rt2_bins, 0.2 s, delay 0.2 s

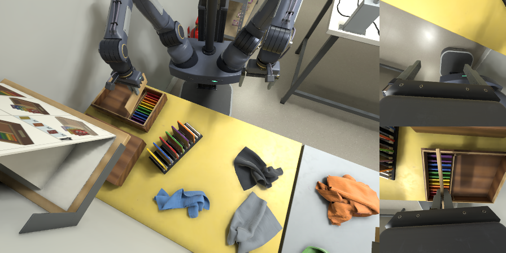R 466 -279 164, 0 0 -100, -15 -99 0, 5. L 370 231 172, 0 0 -100, 0 -100 0, 110. Base. Camera 884 56 801, -41 -10 -91, -16 99 -4

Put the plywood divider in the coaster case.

0 126 116 115 128 128 121 244 128 128 128 128 128 128 0 128 128 128
